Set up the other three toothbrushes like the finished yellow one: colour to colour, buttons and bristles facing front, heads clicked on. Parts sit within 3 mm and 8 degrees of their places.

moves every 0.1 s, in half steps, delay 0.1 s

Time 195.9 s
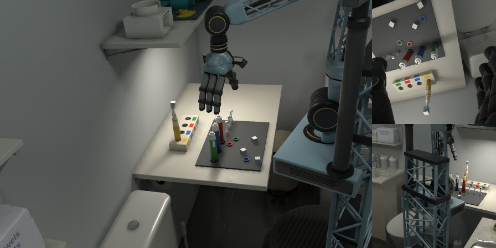C531 R518658554501600500442500419152t500408676i530590678m500590678r470590678e630564552

hold
E505500
E518501
E539501
E563502
E587503
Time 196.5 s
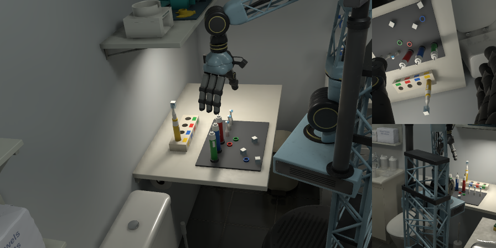C531 R518658554501600500442500419152t500408676i530590678m500590678r470590678e630564552

E610504
E631505
E650506
E665506
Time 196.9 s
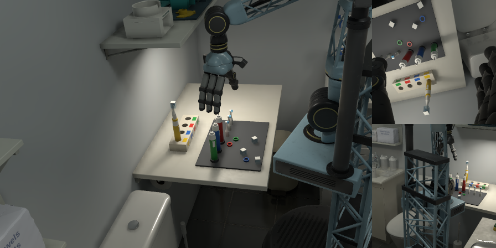C531 R518658554501600500442500419152t500408676i530590678m500590678r470590678e630564552

E676507
E684507
E688507
E689507
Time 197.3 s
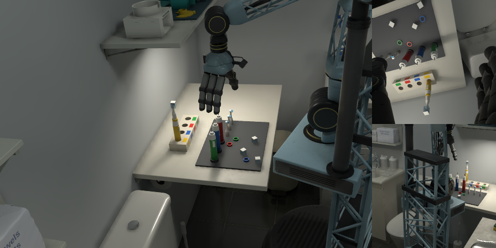C531 R518658554501600500442500419152t500408676i530590678m500590678r470590678e630564552

E686507
E678507
E667506
E652505
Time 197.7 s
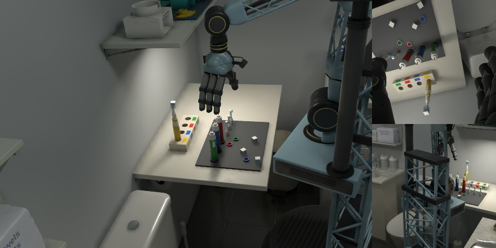C531 R518658554501600500442500419152t500408676i530590678m500590678r470590678e630564552

E634505
E614504
E591503
E566502
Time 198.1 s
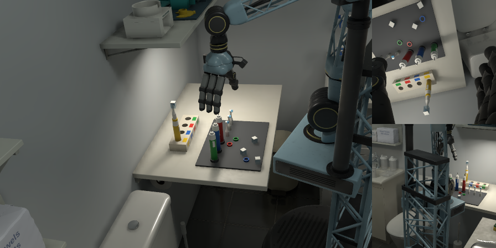C531 R518658554501600500442500419152t500408676i530590678m500590678r470590678e630564552

E540502
hold
hold
hold
